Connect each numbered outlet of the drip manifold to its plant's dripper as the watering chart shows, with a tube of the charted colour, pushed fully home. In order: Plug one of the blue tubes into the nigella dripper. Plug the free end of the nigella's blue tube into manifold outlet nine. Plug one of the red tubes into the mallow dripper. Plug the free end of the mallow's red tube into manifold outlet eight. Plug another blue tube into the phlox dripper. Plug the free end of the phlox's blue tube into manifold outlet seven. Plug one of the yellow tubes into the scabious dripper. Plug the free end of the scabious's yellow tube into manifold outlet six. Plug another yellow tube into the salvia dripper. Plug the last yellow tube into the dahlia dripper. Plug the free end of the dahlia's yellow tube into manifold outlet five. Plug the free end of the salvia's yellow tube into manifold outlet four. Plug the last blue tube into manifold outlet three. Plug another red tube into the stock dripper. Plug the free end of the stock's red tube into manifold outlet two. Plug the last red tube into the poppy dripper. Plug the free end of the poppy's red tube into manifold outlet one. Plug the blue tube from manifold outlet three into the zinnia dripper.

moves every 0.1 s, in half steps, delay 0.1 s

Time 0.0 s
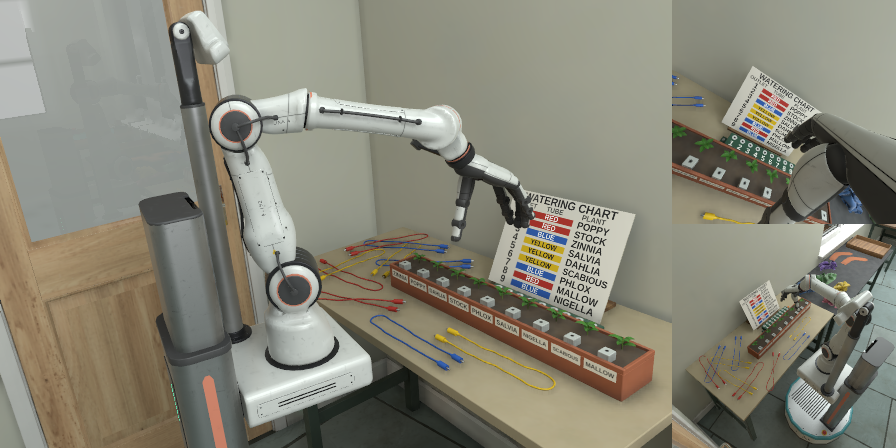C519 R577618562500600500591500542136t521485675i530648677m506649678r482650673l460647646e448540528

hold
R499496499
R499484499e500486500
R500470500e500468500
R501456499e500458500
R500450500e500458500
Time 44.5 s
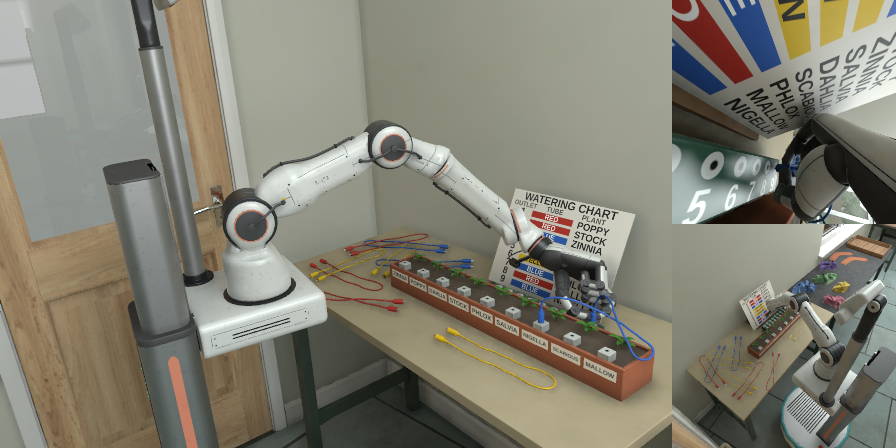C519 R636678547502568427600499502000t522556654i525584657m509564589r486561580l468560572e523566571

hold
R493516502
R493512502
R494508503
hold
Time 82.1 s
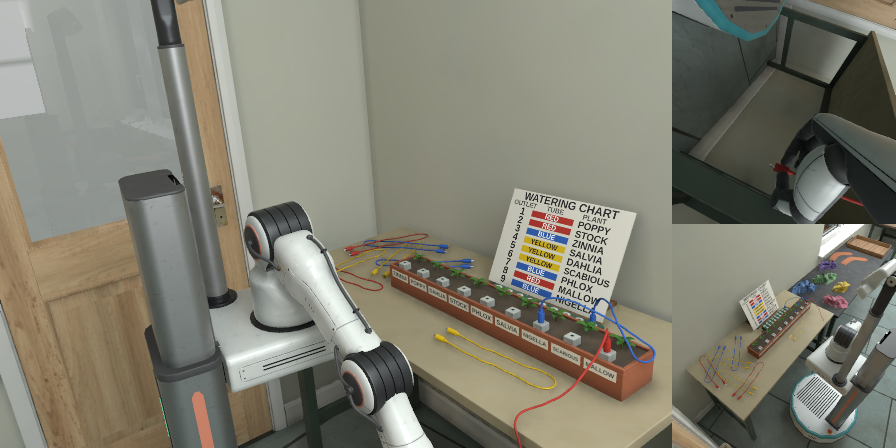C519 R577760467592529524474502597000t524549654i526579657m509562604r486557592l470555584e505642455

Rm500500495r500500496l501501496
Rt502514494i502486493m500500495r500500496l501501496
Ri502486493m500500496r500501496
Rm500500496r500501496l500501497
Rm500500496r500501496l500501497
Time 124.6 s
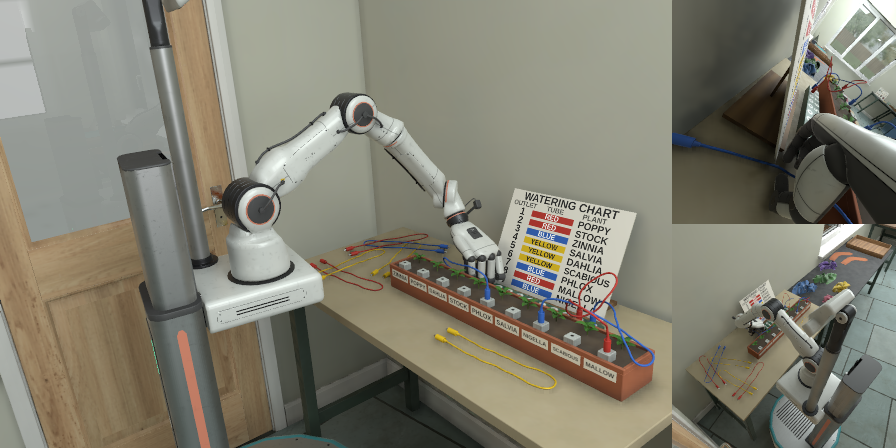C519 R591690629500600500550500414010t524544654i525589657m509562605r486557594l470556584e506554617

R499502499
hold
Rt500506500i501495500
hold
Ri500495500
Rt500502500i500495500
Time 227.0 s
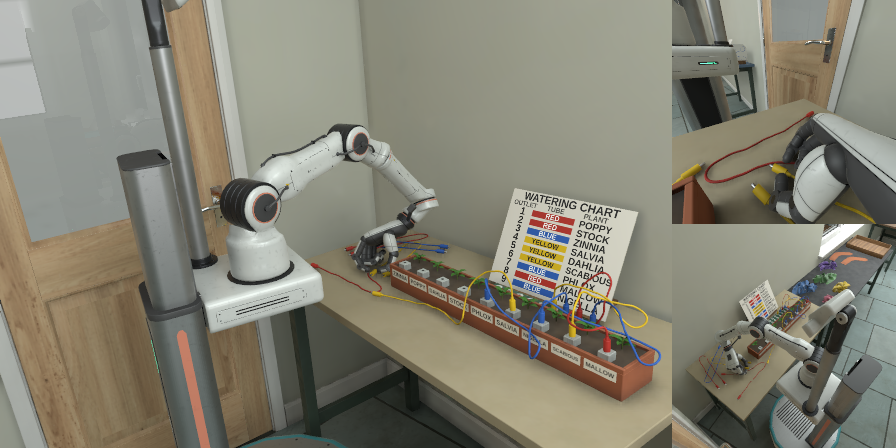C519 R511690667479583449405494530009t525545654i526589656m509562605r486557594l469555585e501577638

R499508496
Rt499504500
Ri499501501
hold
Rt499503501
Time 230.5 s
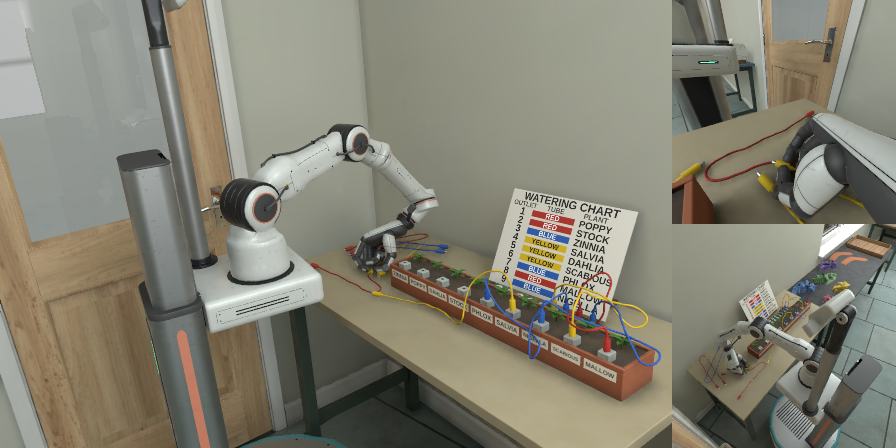C519 R511691667479583449405495530000t526559653i525587655m509562597r486557586l470557578e501577638

Rt500512493m500500496r499501496l500501497
R499500496t501515492i503486494m500501496l500501497
R499492496r499501497
R501482499i502485493m500502498r500502498
R503474503t501514493i501487495m500501498l500500499
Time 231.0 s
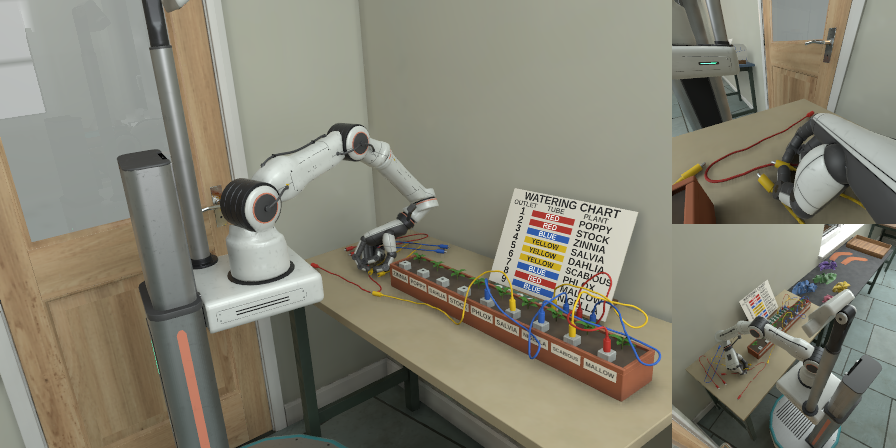C519 R511690667479583449405495530000t526559654i526586655m509563590r486559580l469559573e501576638

R501472504t501509495i501491496m500501498r500502498l500501498
R501472504t500506497i501494498r499502498
R503478503
Rr500501500l500500501
Rm500500501
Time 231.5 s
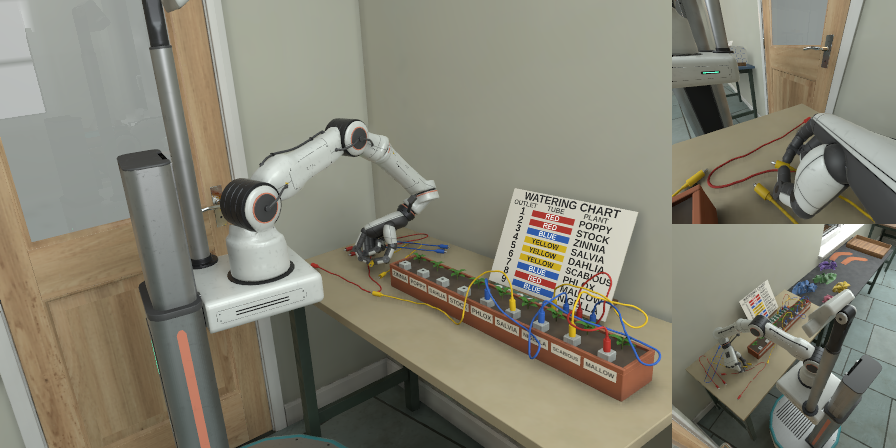C519 R512683668479583449405495530000t525559654i525586656m509565588r485561578l468560571e500573637

hold
hold
R503468506504500499500
R510436515510502496500
R517408522515504493500t501508496i501493497l501499500
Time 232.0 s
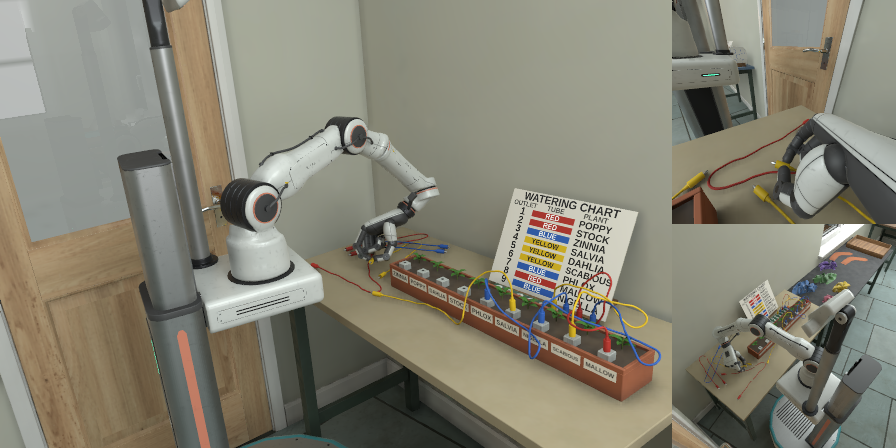C519 R513682669479584449405494530000t525559654i525586656m509565589r486562579l468560572e499571637

R519398524520506491500
R520388525525506488500t502510495i502491496
R520386525527506487500t502512494i502489495
R519382524531508485500t502514492i502487494
R516384518532508487500t502515491i503486493
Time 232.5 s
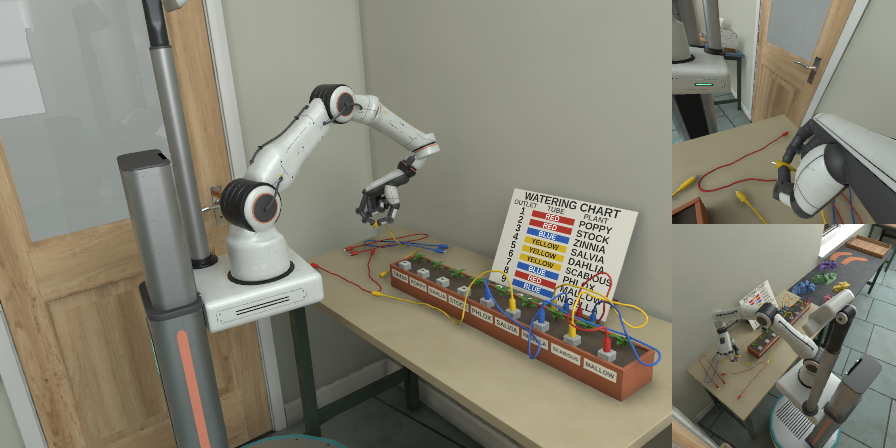C519 R519651678488595471406499534000t525559654i525586656m509565589r486562579l468559572e493548628

R513382513534508485500t502517490i503484492
R512382511535508484500t502515491i503486493
R509380508535508484500t502514492i502486494
R509382506535508484500t501510495i501491496m500500499l501501499
R509384506534508482500t501507496i501494497
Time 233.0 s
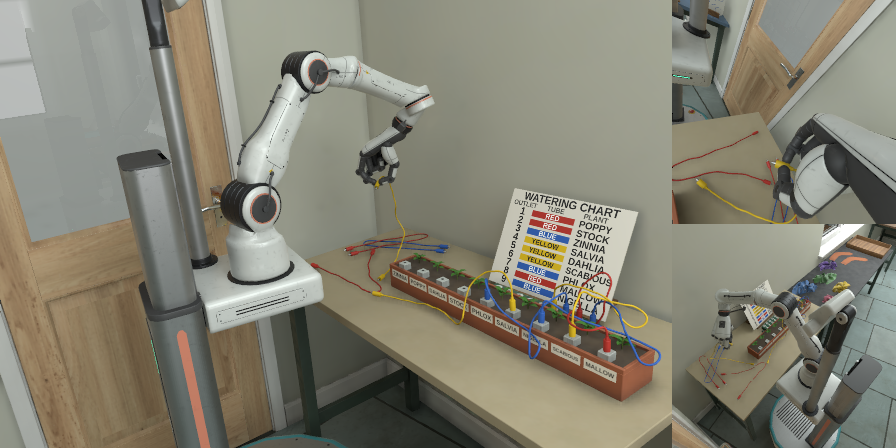C519 R523619684503600504409501542000t525559654i525586656m509565589r486562579l468559572e479525611

R507382504536510482500
R506384503536508482500t501508496i501493497l500499501
R506384500534508482500t501507496
R503384500534508482500t501509495i501492496m500500501
R500384497532508484500t501507496i501494497
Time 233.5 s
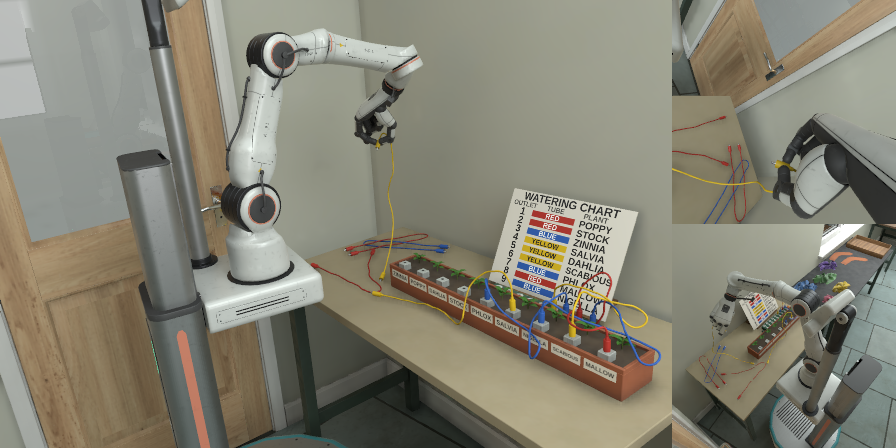C519 R527586687523591535413502550000t525559654i525586656m509564588r486562579l468559572e462513594

R499384496531508485500t501509495i502492496l501500500
R500386497528506485500t501508496i501493497
R500394497522504488500t501507496
R500408497517504491500t501509495i501492497
R501426499513504493500t501511494i502490496
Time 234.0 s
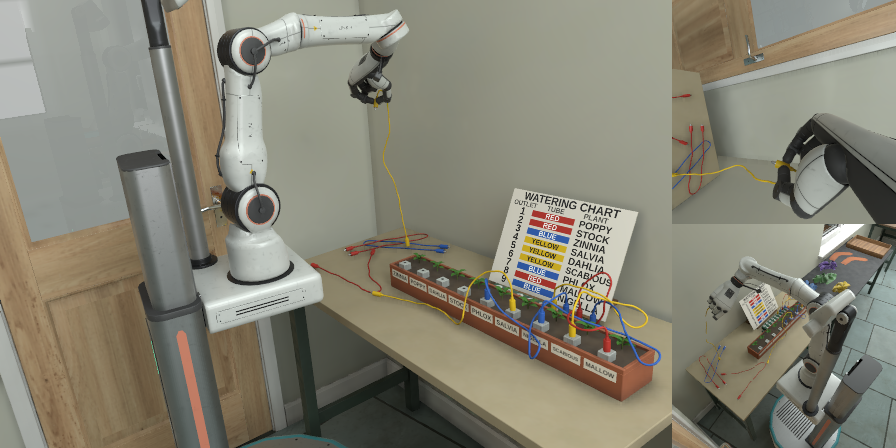C519 R527555688537575555417500555000t525559654i525586655m509565589r486562579l469559572e448508583

R501444499508502494500t501510495i502491496
R501468499506502497500t501508496i501493497
R500486497t501507496
hold
hold
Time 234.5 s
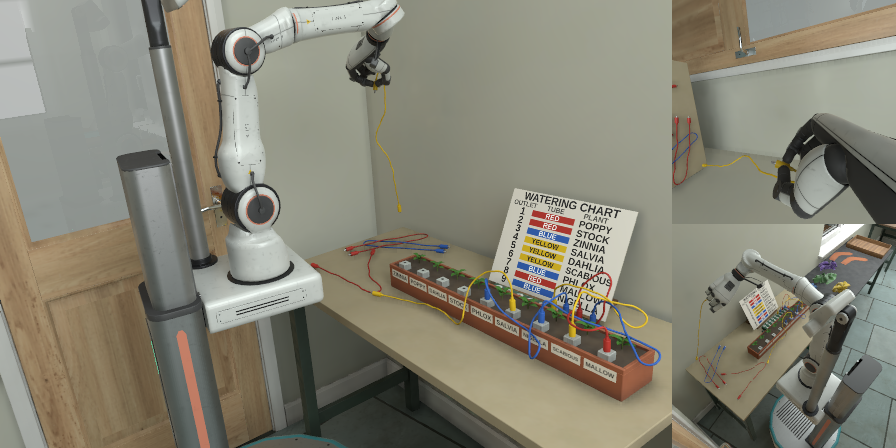C519 R528544688540571558418500557000t525559654i525586656m509565589r486562579l469559572e444508581

hold
R499498499
hold
hold
hold
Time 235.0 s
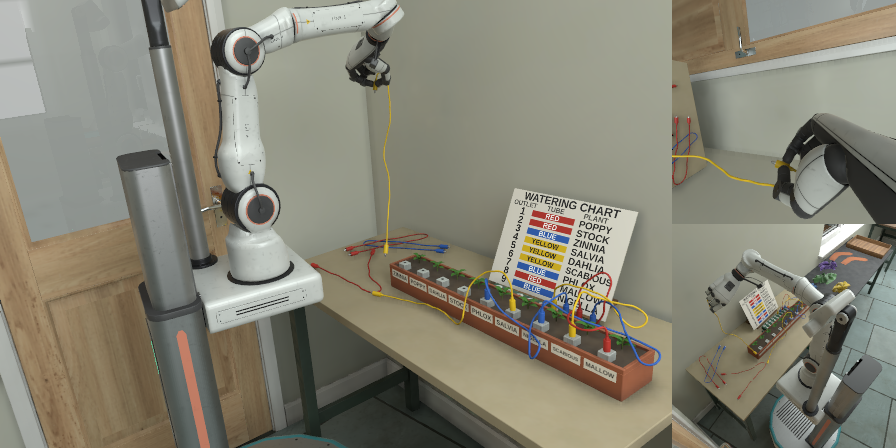C519 R528544688540571558418500557000t525559654i525586656m509565589r486562579l469559572e444508581

hold
R500498497
hold
hold
hold
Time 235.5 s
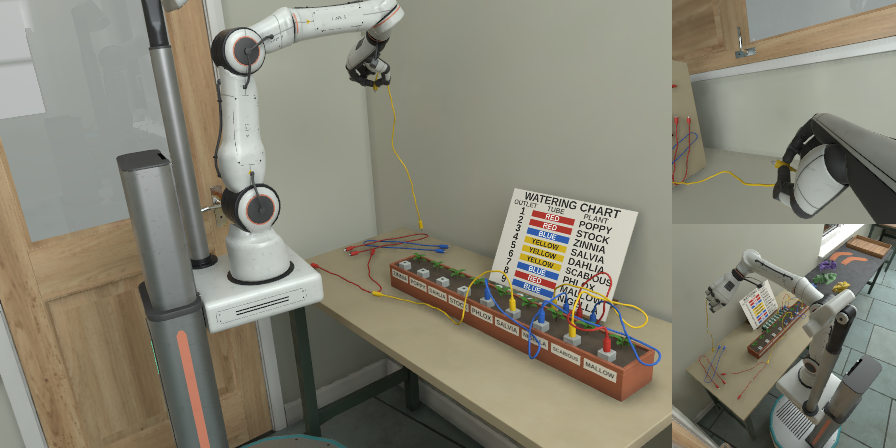C519 R528544688540571558418500557000t525559654i525586656m509565589r486562579l469559572e444508581

hold
hold
hold
hold
hold
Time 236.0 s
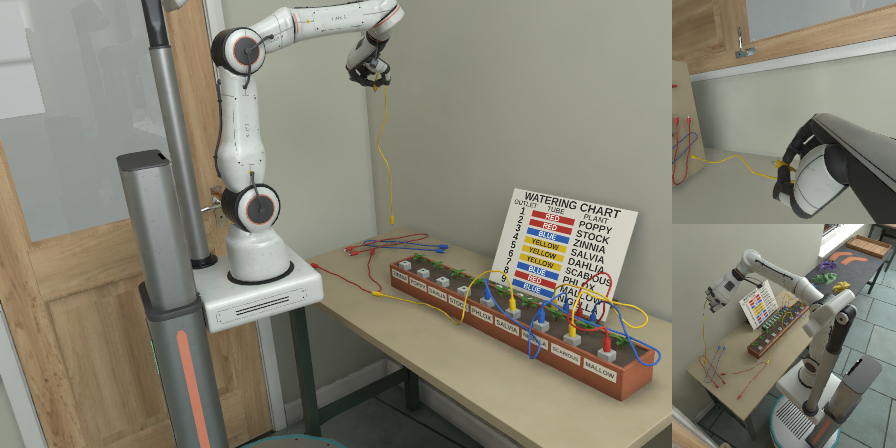C519 R528544688540571558418500557000t525559654i525586656m509565589r486562579l469559572e444508581

hold
hold
hold
hold
hold
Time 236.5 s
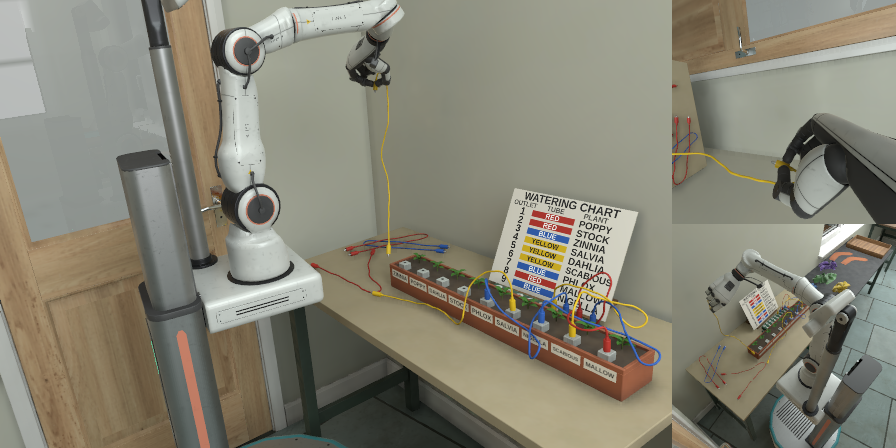C519 R528544688540571558418500557000t525559654i525586656m509565589r486562579l469559572e444508581

hold
hold
hold
hold
hold
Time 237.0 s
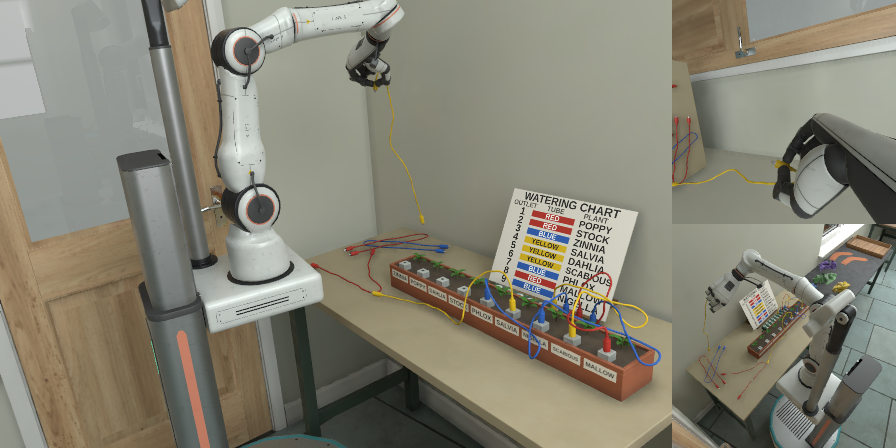C519 R528544688540571558418500557000t525559654i525586656m509565589r486562579l469559572e444508581

hold
hold
hold
hold
hold
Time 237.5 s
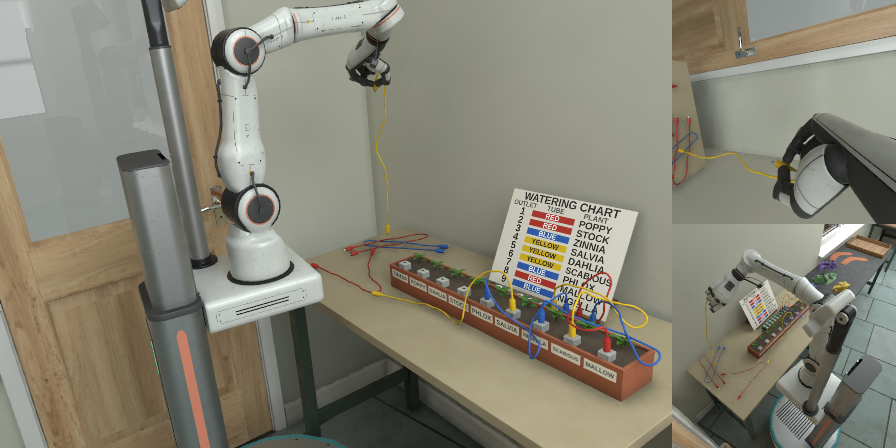C519 R528544688540571558418500557000t525559654i525586656m509565589r486562579l469559572e444508581

hold
hold
hold
hold
hold
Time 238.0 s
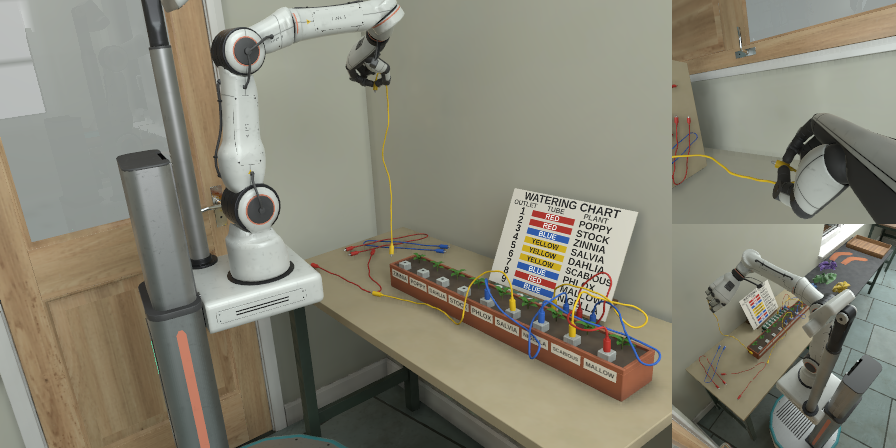C519 R528544688540571558418500557000t525559654i525586656m509565589r486562579l469559572e444508581

hold
hold
hold
hold
hold
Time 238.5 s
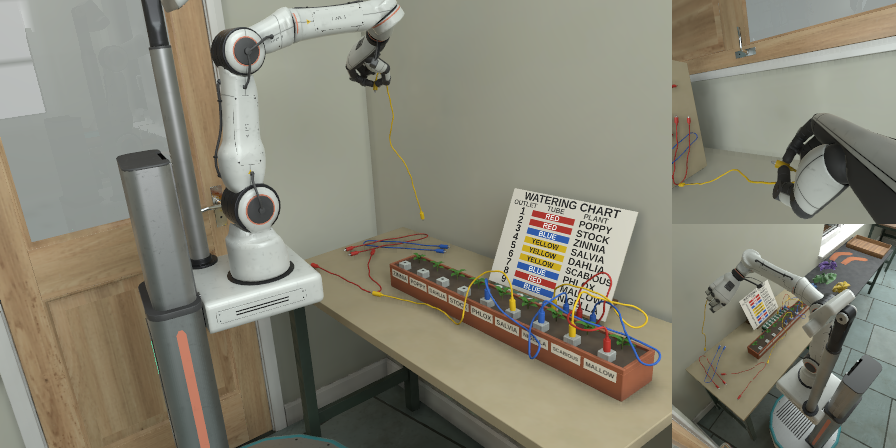C519 R528544688540571558418500557000t525559654i525586656m509565589r486562579l469559572e444508581

hold
hold
hold
hold
hold
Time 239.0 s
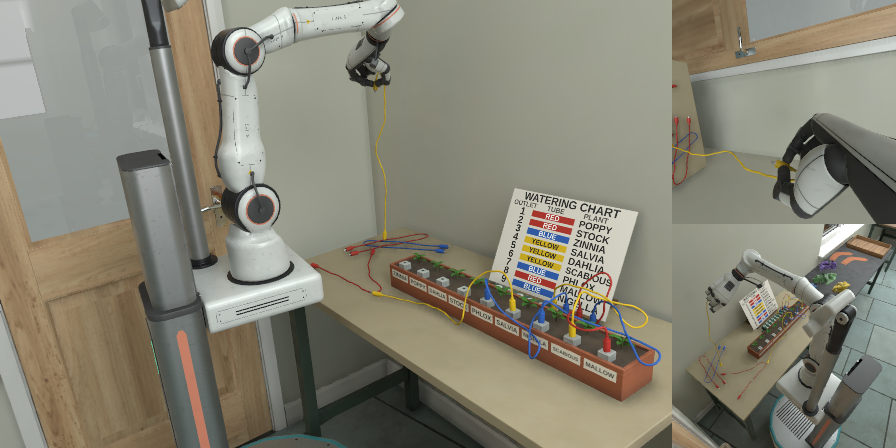C519 R528544688540571558418500557000t525559654i525586656m509565589r486562579l469559572e444508581

hold
hold
hold
hold
hold
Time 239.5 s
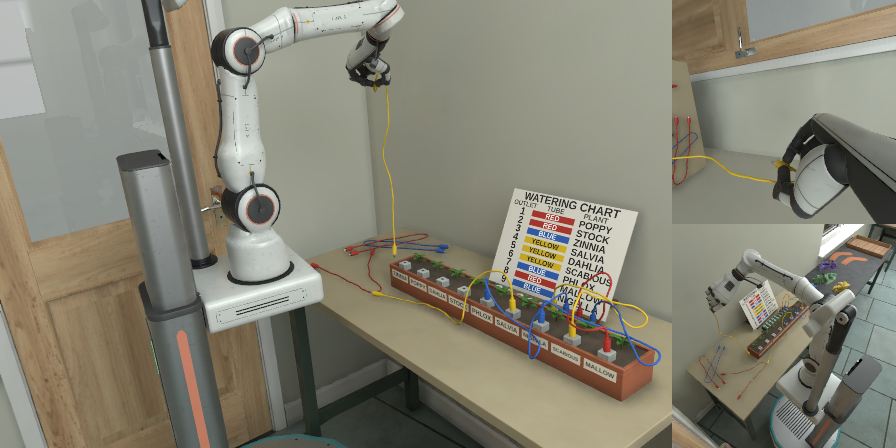C519 R528544688540571558418500557000t525559654i525586656m509565589r486562579l469559572e444508581

hold
hold
hold
hold
hold
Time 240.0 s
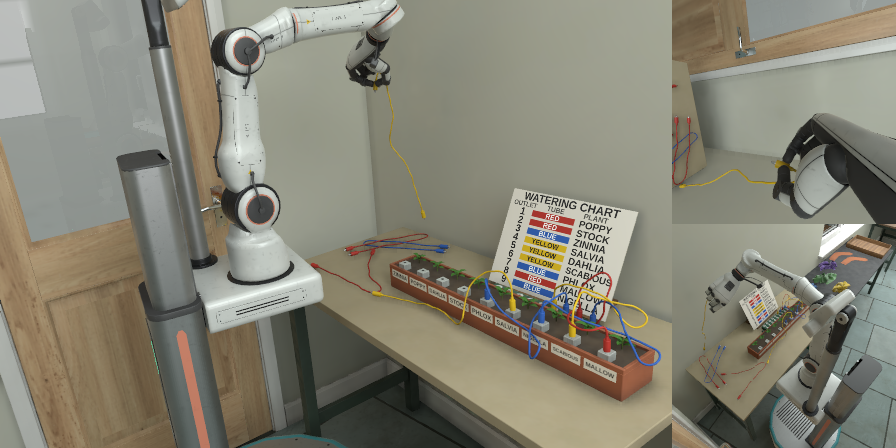C519 R528544688540571558418500557000t525559654i525586656m509565589r486562579l469559572e444508581

hold
hold
hold
hold
hold
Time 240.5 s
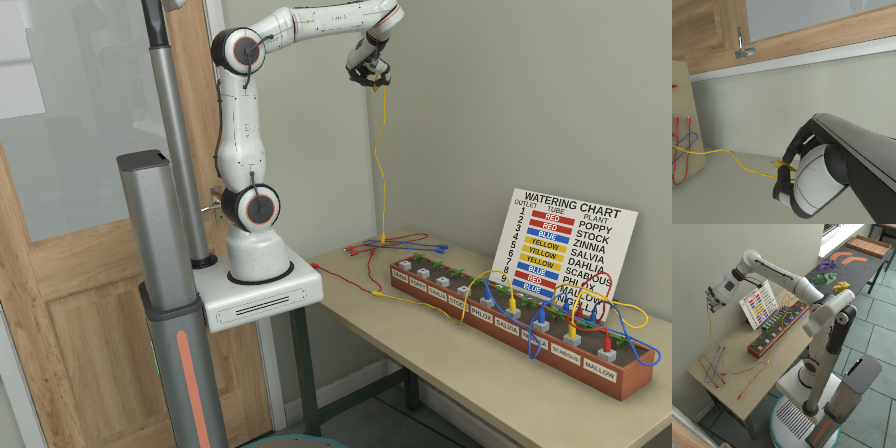C519 R528544688540571558418500557000t525559654i525586656m509565589r486562579l469559572e444508581

hold
hold
hold
hold
hold
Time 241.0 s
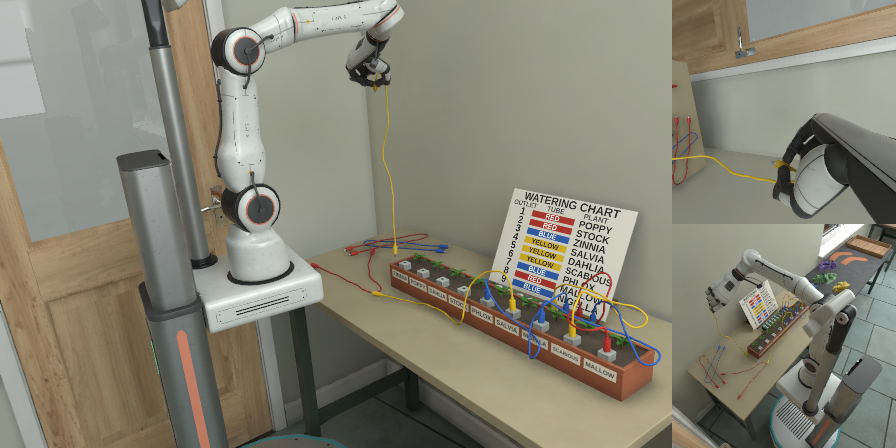C519 R528544688540571558418500557000t525559654i525586656m509565589r486562579l469559572e444508581

hold
hold
hold
hold
hold
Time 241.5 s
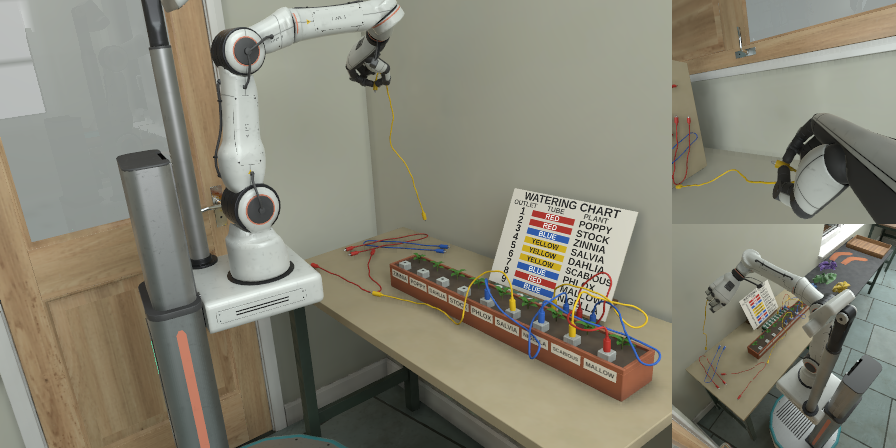C519 R528544688540571558418500557000t525559654i525586656m509565589r486562579l469559572e444508581

R503532489
R507564481
R508574480t500509495i501492497
R507566479t501511494i502490496
R507554479t501510494i502491496
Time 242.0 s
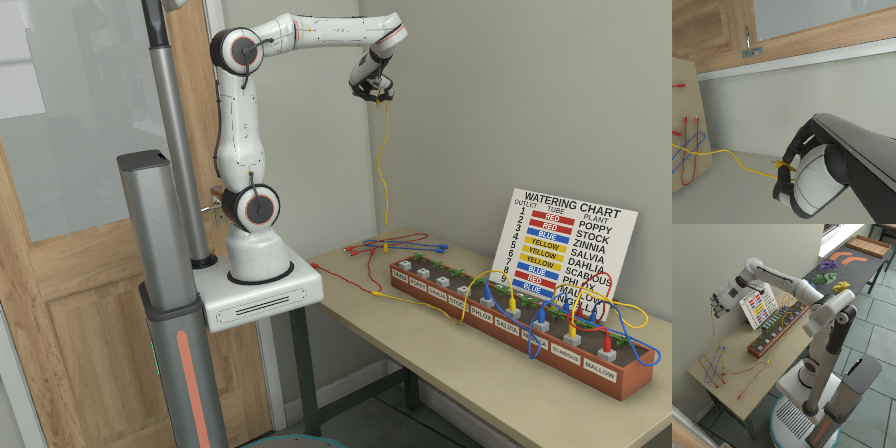C519 R529555686540570558418500557000t525559654i525586656m509565589r486562579l469559572e444508580

R505540480t501511494i502490495
R504530487t501513493i502488495
R500524494t501509496i501492497m500500499
R499520499t501507496i501494497
R499516499
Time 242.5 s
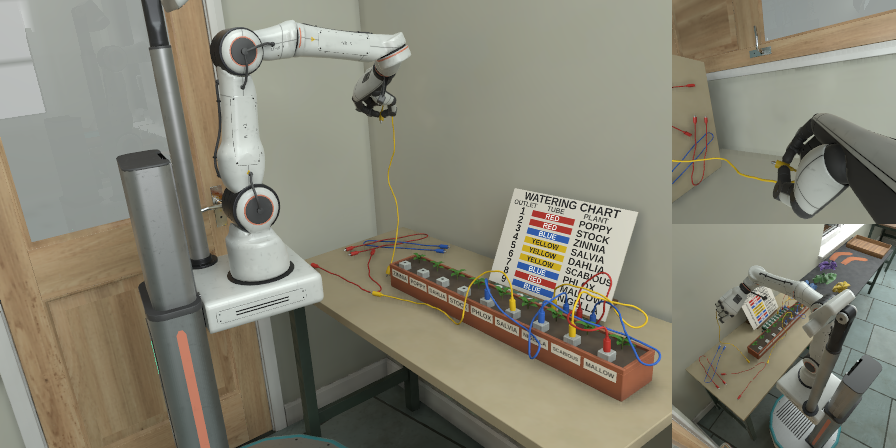C519 R530567682540570558418500557000t525559654i525586656m509565588r486562579l469559572e444508580

R500514497
R499512496m500500501
R500510497
R499508499
R499506499
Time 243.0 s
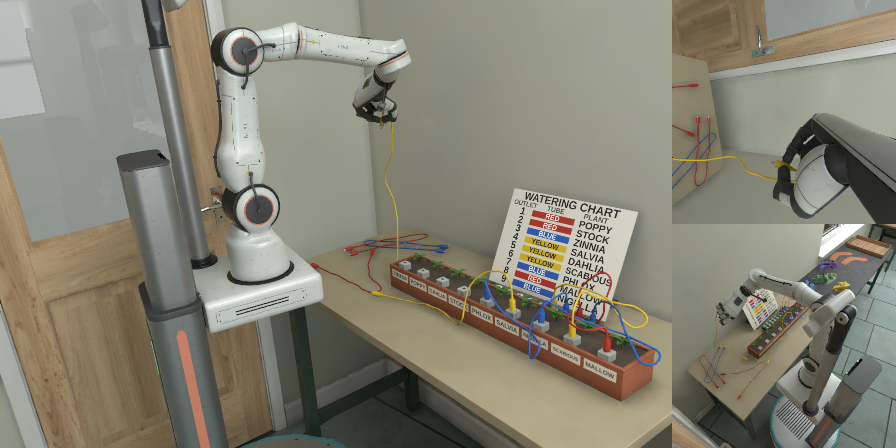C519 R530571682540571558418500557000t525559654i525586656m509564589r486562579l469559572e444508580

R499504499
hold
hold
hold
hold
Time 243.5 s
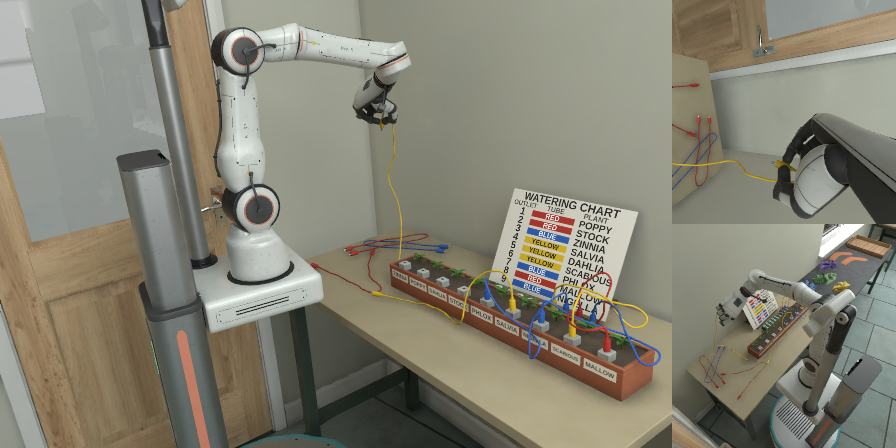C519 R530572682540571558418500557000t525559654i525586656m509565589r486562579l469559572e444508580

hold
hold
hold
hold
hold
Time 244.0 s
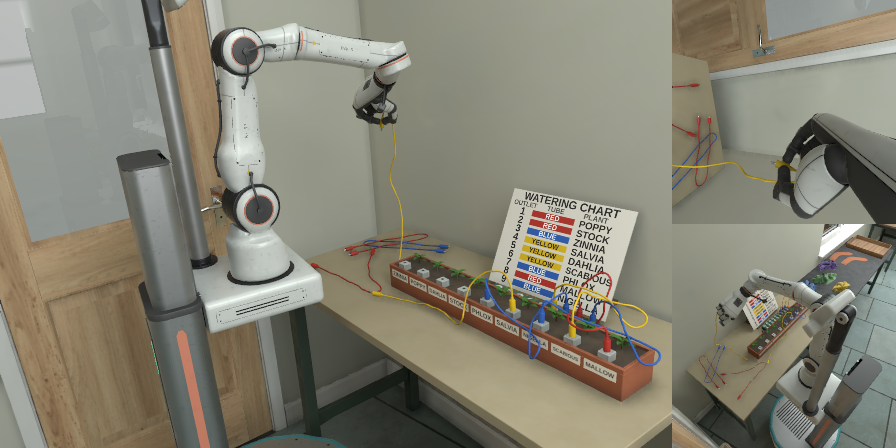C519 R530572682540571558418500557000t525559654i525586656m509565589r486562579l469559572e444508580

hold
hold
hold
hold
R497484503
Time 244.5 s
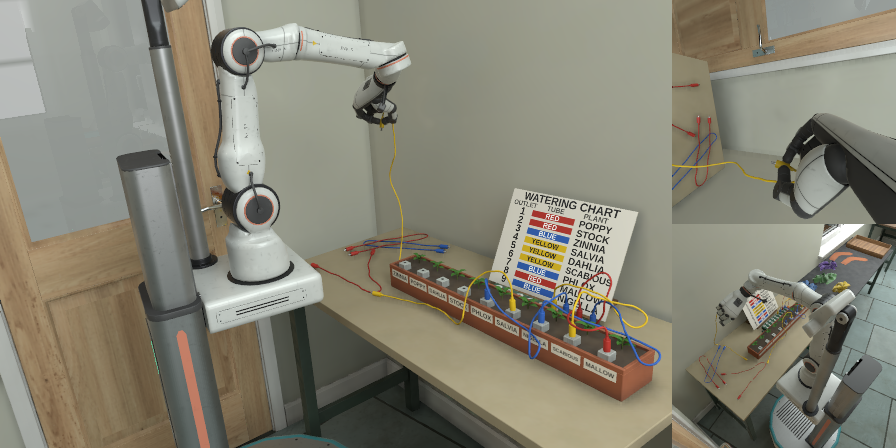C519 R530572682540571558418500557000t525559654i525586656m509565589r486562579l469559572e444508580

R495472511
R493466516
R493468516
R492478523
R491490530
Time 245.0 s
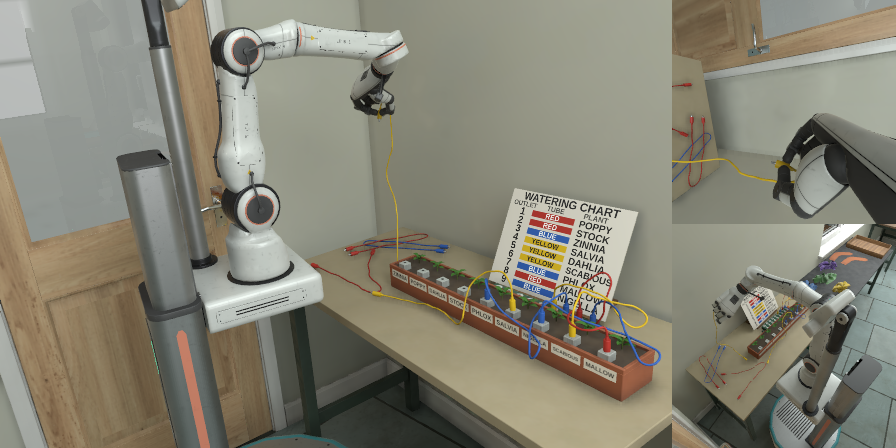C519 R529565686541571558418500557000t525559654i525586656m509565589r486562579l469559572e444508580

R489494534
R488494536t501508495i501493497
R488494533t501510494i502491496
R488494533t501512493i502489495
R489494534t501514492i502487494
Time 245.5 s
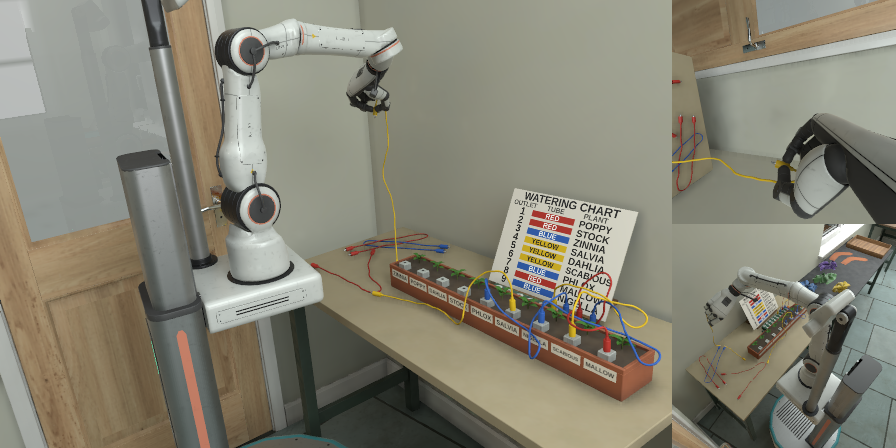C519 R526564696540571558418500557000t525559654i526586656m509565589r486562579l469559572e446508583

R489498531t501510495i501491497m500500499
R493508519t501507496i501493498
R497520500t501509495i501492497
R504534484t501508496
R508546469t501507496i501494497
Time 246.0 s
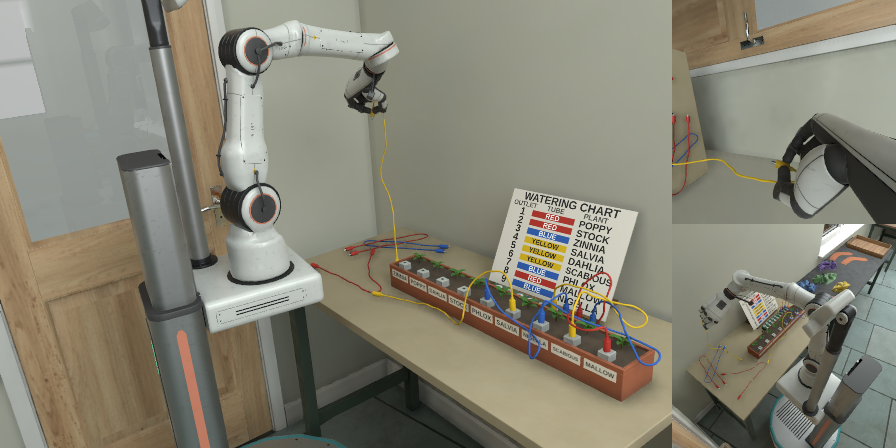C519 R525567702540571558418500557000t525559654i525586656m509565588r486562579l469559572e448509585

R517552442m500500501
R528554416
R534558402501498499500
R534560402t501509495i502492497
R534560402500500497500t501511494i502490496
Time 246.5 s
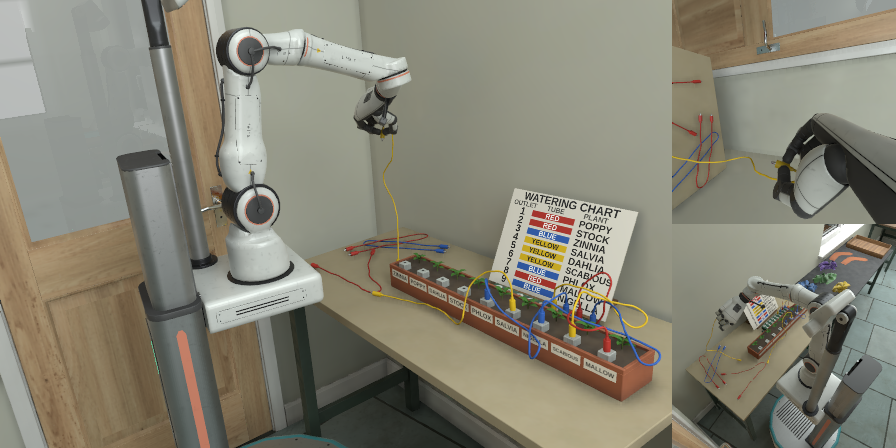C519 R531583682540569560417500556000t525559654i525586656m509565589r486562579l469559572e447508582

R534560402t502513493i502488495
R535562400501500499500t502515492i502487494
R535562400501500499500t502516490i502485492
R534564402500500497500t502517490i503484492
R532564403500502497500
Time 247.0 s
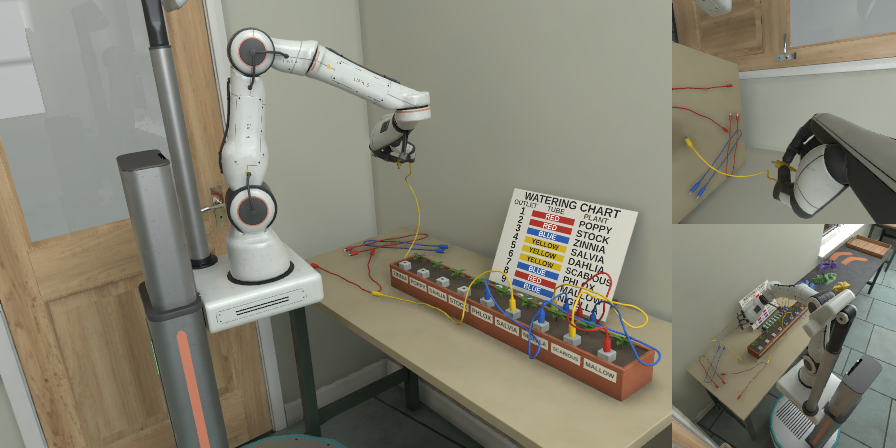C519 R541599656542566562417499556000t525559654i525586656m509565589r486562579l469559572e451509580

R534568405503502497500
R532572406503500497500
R532578409500500497500
R530580415500502497500
R528584419501502496500
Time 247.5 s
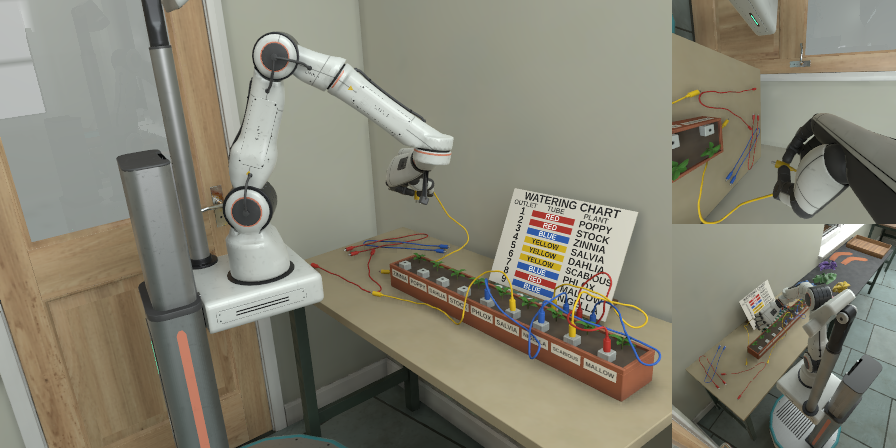C519 R549619631543562565417499556000t525559654i525586656m509565589r486562579l469559572e467512577

R528588419501502496500
R526588422501502499500
R524588426501502499500
R519586437
R510580449
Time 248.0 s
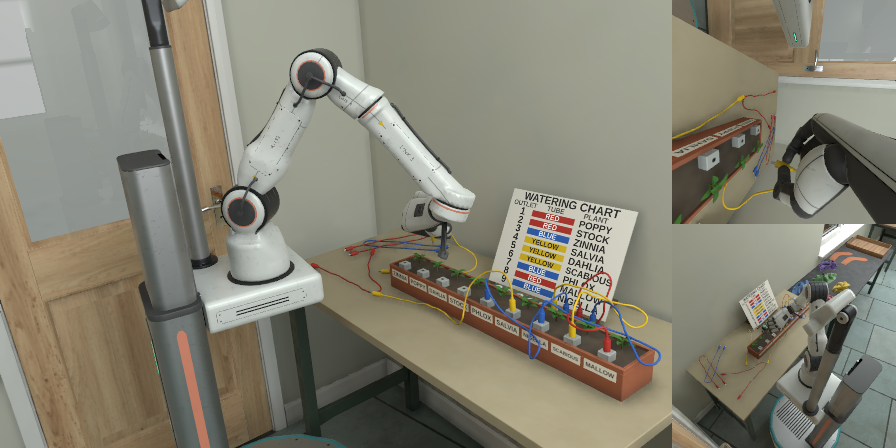C519 R557642610545558568417499556000t525559654i525586656m509565589r486562579l469559572e488523567

R505568463496502499500
R502554475
R501530487
R500510494
R499502499
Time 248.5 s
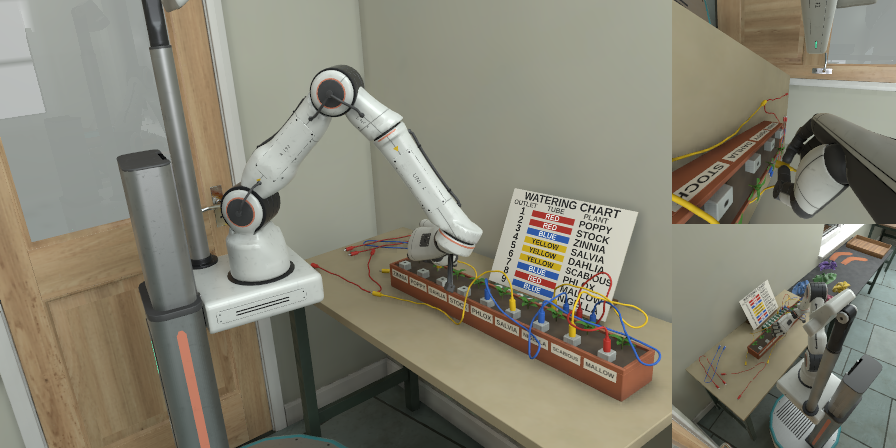C519 R558657602546558567417500556000t525559654i525586656m509565589r486562579l469559572e498533560

R497500500500500500500t502514492i502487494m500500499
R499498501500500500500t501509495i501491496r499500499l500501499
Rt501508496i501493497
Rl501500500
Rr500500501
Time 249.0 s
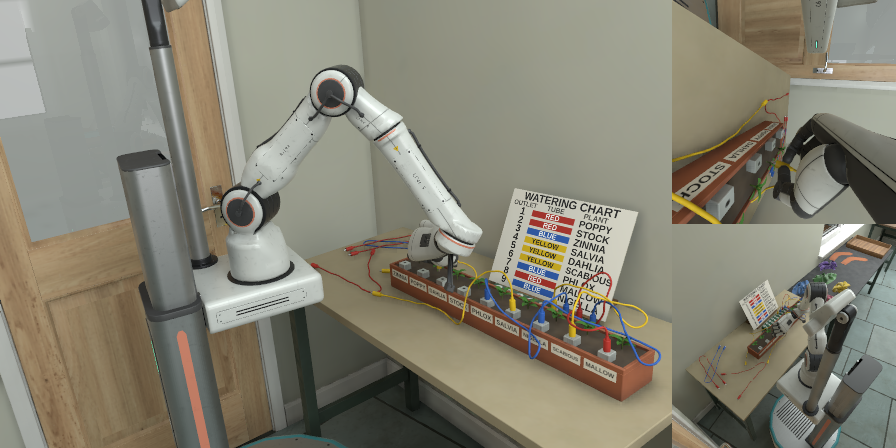C519 R558657602546559567418500557000t525559654i525586656m509565588r485562578l468560571e498533560

hold
hold
R497498500
R496498501
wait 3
R501508499
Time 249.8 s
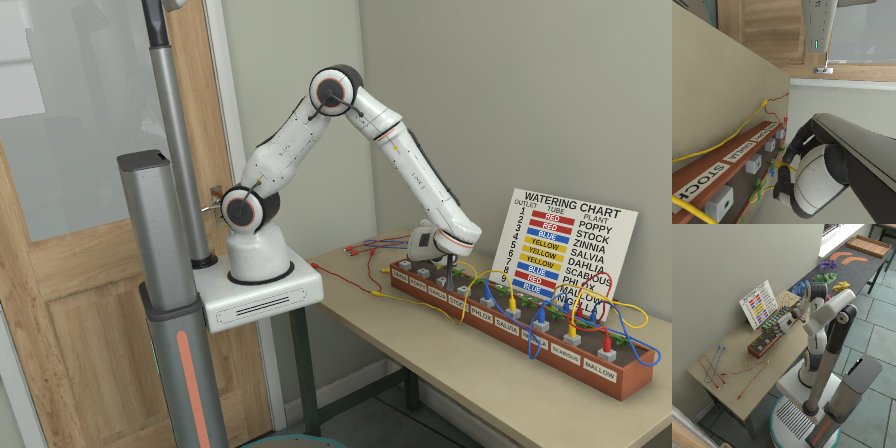C519 R558657602546559567418500557000t525559654i525586656m509565588r486562579l469560572e498532561

R506516497t501507496i501494498m500500501
R508520497
R508518497t501506497i501495498
R504516499
R500512500
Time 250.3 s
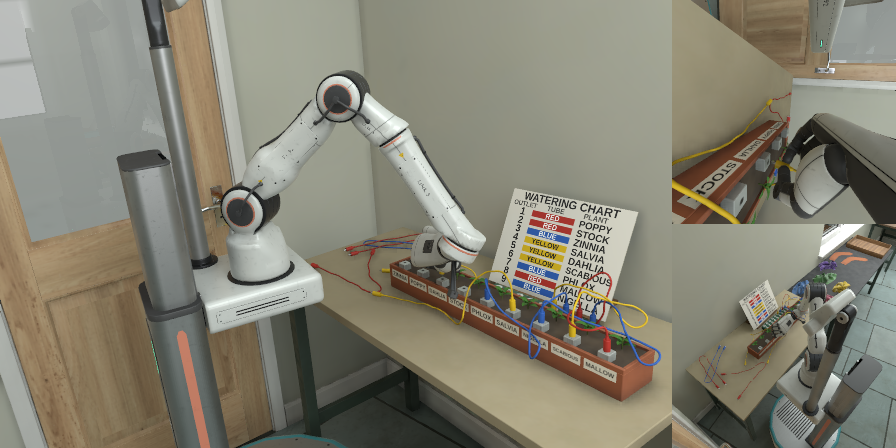C519 R560661602546559567417500557000t525559655i525586656m509565589r486562579l469560572e501536560

R499506501
R497502503
R496502501
R494502497
R494502494t502508496i501493497
